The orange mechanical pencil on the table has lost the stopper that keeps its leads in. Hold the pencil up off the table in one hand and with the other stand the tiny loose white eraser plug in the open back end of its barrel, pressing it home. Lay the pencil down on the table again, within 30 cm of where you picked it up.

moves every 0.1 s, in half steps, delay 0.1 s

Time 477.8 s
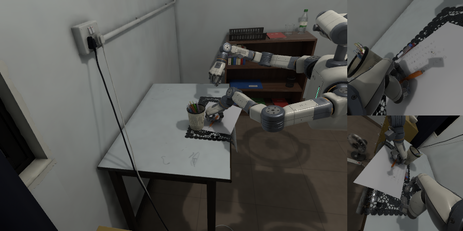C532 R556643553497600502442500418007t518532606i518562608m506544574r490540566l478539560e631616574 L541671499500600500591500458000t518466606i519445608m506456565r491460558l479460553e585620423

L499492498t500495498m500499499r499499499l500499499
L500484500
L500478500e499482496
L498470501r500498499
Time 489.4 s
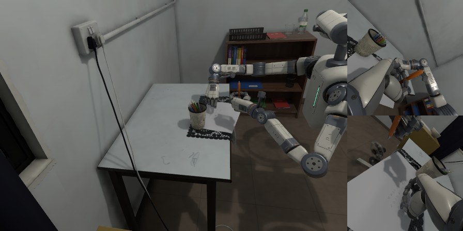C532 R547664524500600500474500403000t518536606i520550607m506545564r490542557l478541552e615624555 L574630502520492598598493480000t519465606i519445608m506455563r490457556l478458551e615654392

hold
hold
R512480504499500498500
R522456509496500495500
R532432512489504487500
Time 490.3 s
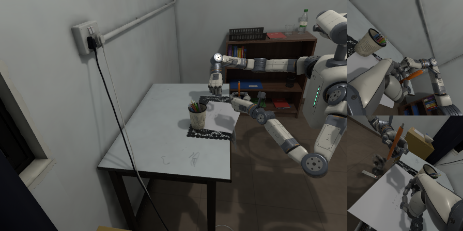C532 R556646526517598486468492406000t517536606i520550607m506545564r490542557l478541552e616617559 L574630502520491598598493479000t519465606i519445608m506455563r490457556l478458551e616654392

R523452498477508470500
R520456497477508470500
R520458495477508470500
R520462495477508470500
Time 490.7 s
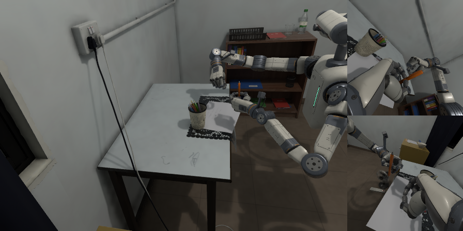C532 R561636526534589471460486409000t517536606i520550608m506545564r490542557l478541552e615615558 L574630502520491598598493479000t519465606i519445608m506455563r490457556l478458551e616654392

R518466496477508470500
R515468495477510470500
R514468493477508470500
R516470492478508467500e505506507
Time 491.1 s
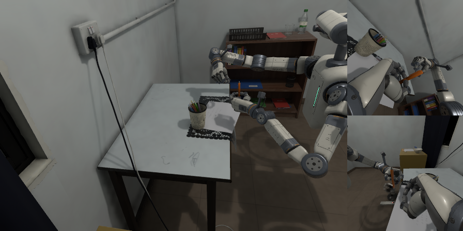C532 R566628524550573454450481415000t517536606i520550608m506545564r490542557l478541552e614615557 L574630502520491598598493479000t519465606i519445608m506455563r490457556l478458551e616654392

R515472488479508469500
R513474489477508470500
R513474489477506470500
R512474487476506468500
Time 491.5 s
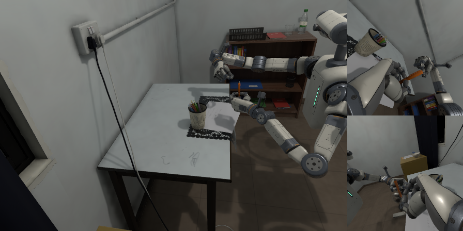C532 R570621522562551441441481422000t517536606i520550608m506545564r490542557l478541552e615618559 L574630502520491598598493479000t519465606i519445608m506455563r490457556l478458551e616655392

R512476485478506467500
R511478483478506467500
R511480482479506469500
R509482478479506469500
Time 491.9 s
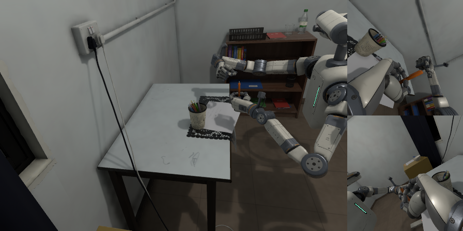C532 R573614518568525432433484427000t517536606i520550608m506545564r490542557l478541552e619624561 L574630502520491598598493479000t519465606i519445608m506455563r490457556l478458551e616655392

R509482476476504468500
R507484470476502468500
R503488465478500467500e512546487
R499492456481496470500e499546473
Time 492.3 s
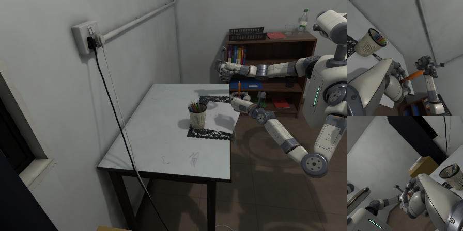C532 R575609513569498428428489432000t517536606i520550608m506545564r490542557l478541552e623633562 L574630502520491598598493479000t519465606i519445608m506455563r490457556l478458551e616655392

R494498451485492476500e491540463
R491502455490490484500e482524460
R490506465495492491500e482512466
R493504481499496496500
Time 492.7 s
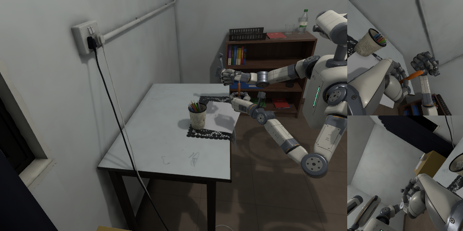C532 R574607502570477433430495429000t517536606i520550608m506545564r490542557l478541552e621641553 L574630502520491598598493479000t519465606i519445608m506455563r490457556l478458551e616655392

hold
hold
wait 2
R502508495501500504500
R503516490502500506500
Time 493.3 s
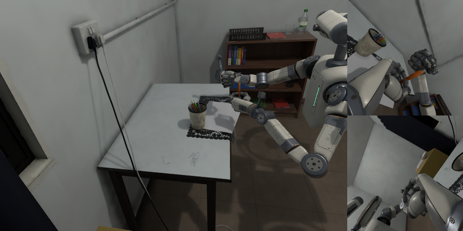C532 R573608501571476434431495428000t517536606i520550608m506545564r490542557l478541552e620641553 L574630502520491598598493479000t519465606i519445608m506455563r490457556l478458551e616655392

R504522492502500506500
R501522496501500504500
R499516498
hold
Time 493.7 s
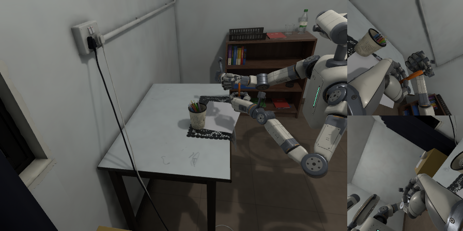C532 R574612499572479433431493428000t517536606i520550608m506545564r490542557l478541552e621643552 L574630502520491598598493479000t519465606i519445608m506455563r490457556l478458551e616655392

hold
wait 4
R500502500
R500504500
Lt499489495i502513491
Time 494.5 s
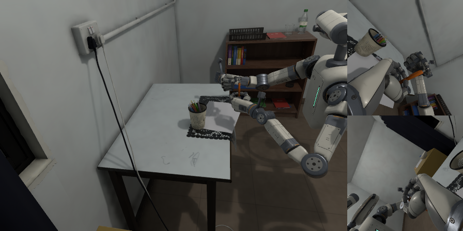C532 R574613499572479433431493428000t517536606i520550608m506545564r490542557l478541552e621643552 L574630502520491598598493479000t519465606i519445608m506455563r490457556l478458551e616655392

R501504497
hold
hold
hold
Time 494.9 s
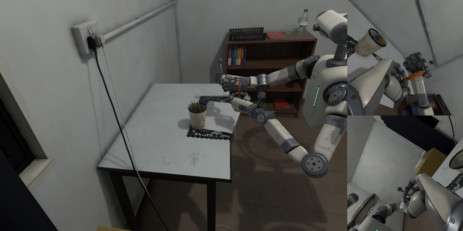C532 R574613499572479433431493428000t517536606i520550608m506545564r490542557l478541552e621643552 L574630502520491598598493479000t518465606i519445609m506455563r490457556l478458551e616655392

hold
hold
R499496503
R499494503
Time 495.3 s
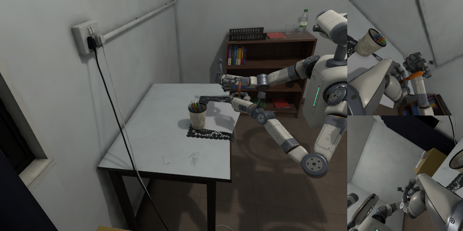C532 R574613499572479433431493428000t517536606i520550608m506545564r490542557l478541552e621643552 L574630502520491598598493479000t517465606i519445608m506455563r490457556l478458551e616655392

hold
hold
hold
hold
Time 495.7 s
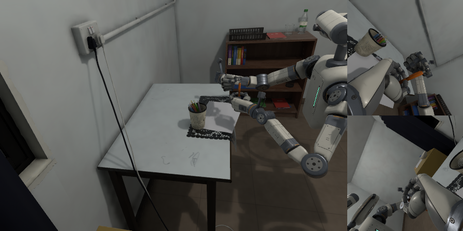C532 R574613499572479433431493428000t517536606i520550608m506545564r490542557l478541552e621643552 L574630502520491598598493479000t517465606i519446608m506455563r490457556l478458551e616655392

hold
hold
hold
R504500501
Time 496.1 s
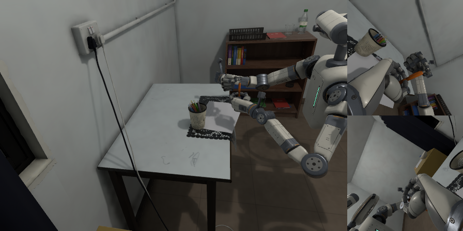C532 R574613499572479433431493428000t517536606i520550608m506545564r490542557l478541552e621643552 L574630502520491598598493479000t517465607i519446608m506455563r490457556l478458551e616655392

R506502500
hold
hold
hold
